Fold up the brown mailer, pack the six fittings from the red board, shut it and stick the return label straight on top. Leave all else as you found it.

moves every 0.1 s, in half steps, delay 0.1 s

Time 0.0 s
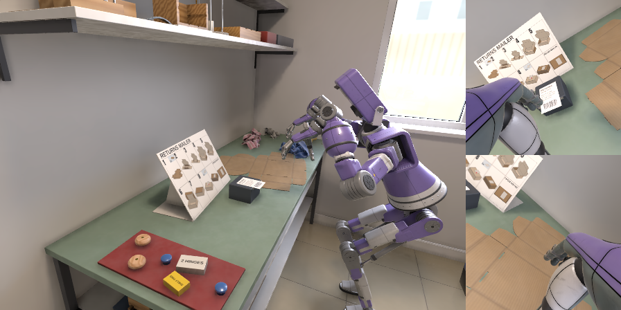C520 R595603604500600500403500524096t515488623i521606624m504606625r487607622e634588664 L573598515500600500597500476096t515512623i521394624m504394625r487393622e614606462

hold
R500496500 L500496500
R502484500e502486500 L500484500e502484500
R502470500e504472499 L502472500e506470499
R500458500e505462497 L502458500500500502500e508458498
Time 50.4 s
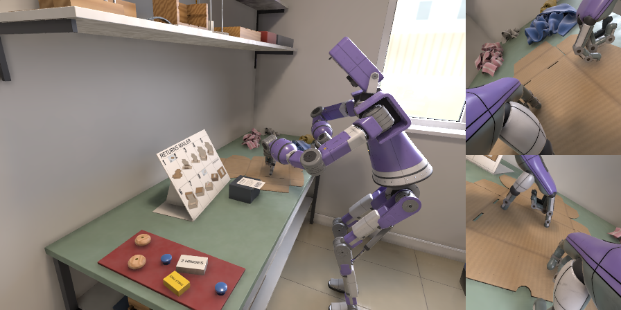C520 R603653610489599491408494539030t516516607i516578608m506544574r490540566e644585676 L560651605500600503482503402071t516513621i515399625m506456575r490460566e590606518

Lt497494502
Lt499494502
Lt497494501
Lt498494501
Lt502495501
Lt497494501
Lt501495502
Lt497494502
Lt498494502
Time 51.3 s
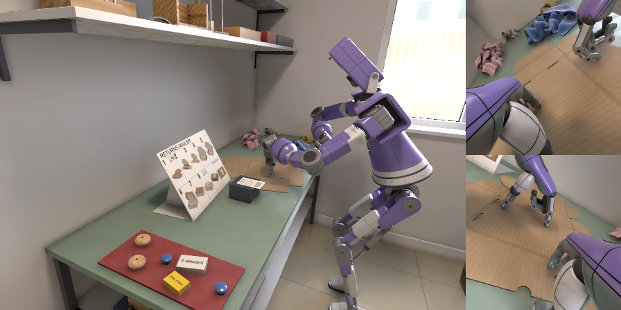C520 R603653610489599491408494539030t516516607i516578608m506544574r490540566e644585676 L560651605500600502482502402071t516513621i515399625m506456575r490460566e590606518

Lt497494501
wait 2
Lt498494502
Lt499494502
Lt498494502
Lt502495502
Lt497494501
Lt499494501
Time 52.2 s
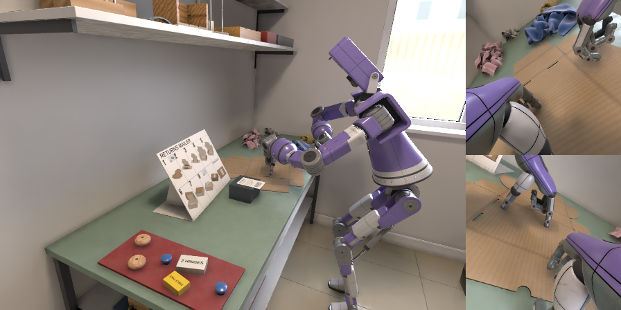C520 R603653610489599491408494539030t516516607i516578608m506544574r490540566e644585676 L560651605500600502482502402071t516514622i515399625m506456575r490460566e590605518

Lt497494501
Lt499494502
Lt498494502
R496502501502500499500 Lt497494502
R494508500513500494500 Lt497494501
R492514501522502489500
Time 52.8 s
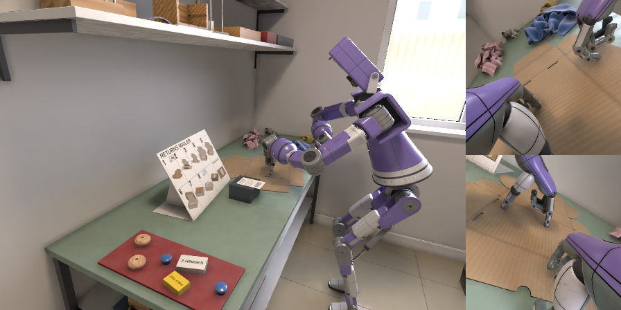C520 R603653610490599493408494539030t516516607i516578608m506544574r490540566e642586675 L560651605500600502483502402071t515514622i515399625m506456575r490460566e590605518

R492514501516502492500 Lt498494501
R496510501
R497506503502500499500 Lt497494501
Lt499494502
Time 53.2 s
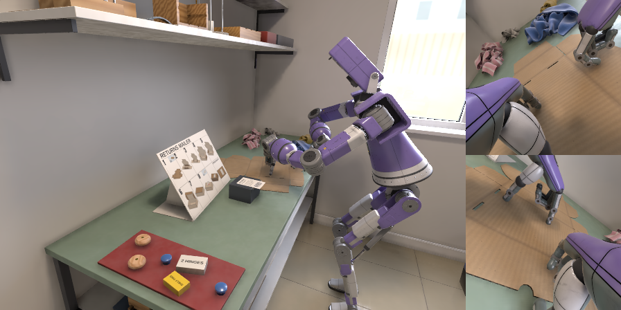C520 R603655611494600502408494539030t516516607i516578608m506544574r490540566e639587672 L560651605500600502483502402071t515514621i515399625m506456575r490460566e590606518

Lt498494502
Lt499494502
Rt500499500 Lt500495501
Lt497494501
Lt498494501
Lt497494502
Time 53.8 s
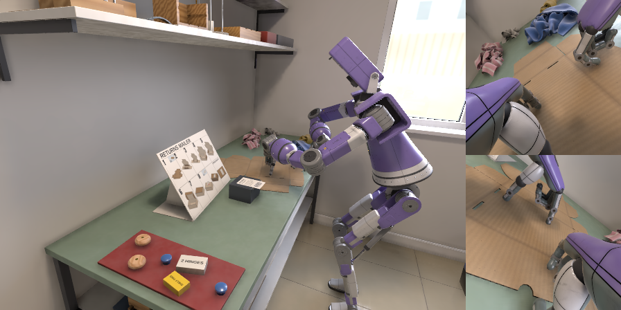C520 R603655611494600503408494539030t516516607i516578608m506544574r490540566e639587671 L560651605500600502483502402071t515513621i515399625m506456575r490460566e590606518

hold
Lt498494502i500510502
R498508501 Lt497494501
R498512501t500499501
Lt498494501
Lt497494501
Rt501498501 Lt498494502
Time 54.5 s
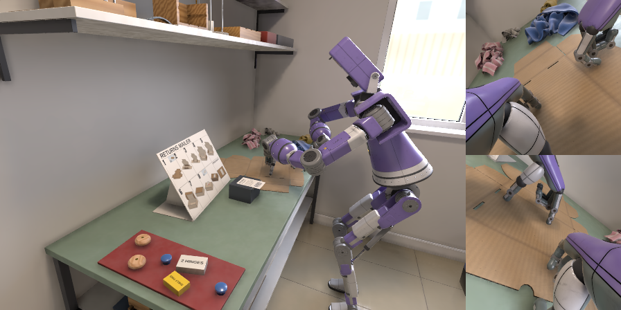C520 R603655610494600502408494539030t515516607i516578608m506544574r490540566e639587671 L560651605500600503483503401071t515513621i515399625m506456575r490460566e590606518

Lt497494502
Lt498494501
hold
Lt501495501
Rt502497501 Lt498494502
Lt499494502
